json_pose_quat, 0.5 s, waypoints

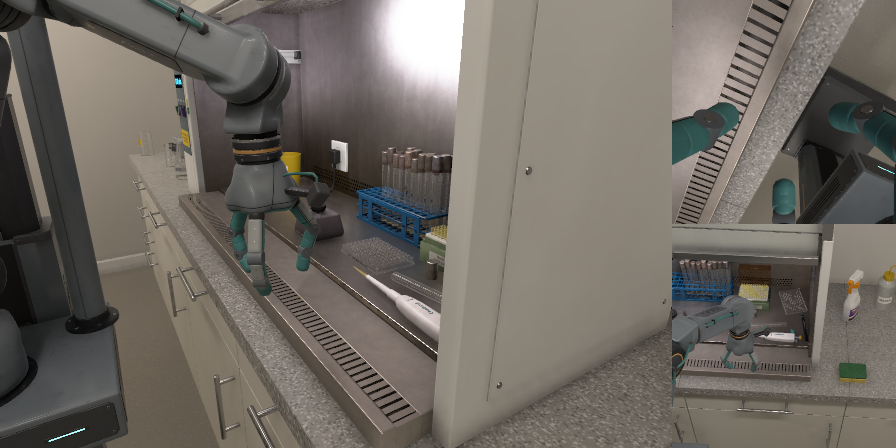R 281 401 82, 1 5 -100, -8 -100 -5, 69, tips 0 -43 147, 37 21 147, -37 21 147. Camera 777 222 323, -82 47 -32, 50 87 -1
{"arm": {"position": [0.281, 0.401, 0.082], "rotation": [0.024, -0.999, 0.039, -0.002], "gripper": 0.069, "thumb": [0.000, -0.043, 0.147], "index": [0.037, 0.021, 0.147], "middle": [-0.037, 0.021, 0.147]}}

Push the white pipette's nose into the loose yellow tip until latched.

{"arm": {"position": [0.268, 0.380, 0.085], "rotation": [0.021, -0.999, 0.039, 0.000], "index": [0.036, 0.022, 0.147], "middle": [-0.037, 0.022, 0.147]}}
